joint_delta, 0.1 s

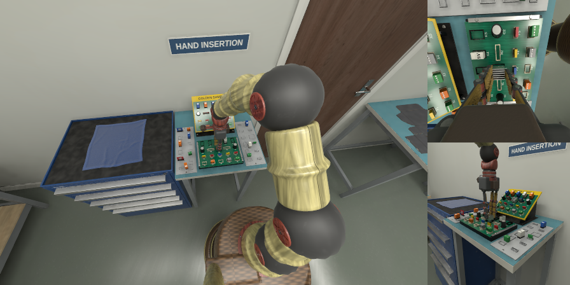R joints -14 10 29 102 0 38 100, 524 121 63, 0 0 -100, -100 -6 0, 29. Torso joints 302. Camera 48 188 821, 55 -4 -84, -8 -100 0

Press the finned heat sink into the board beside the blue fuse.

R499504504500500492501489
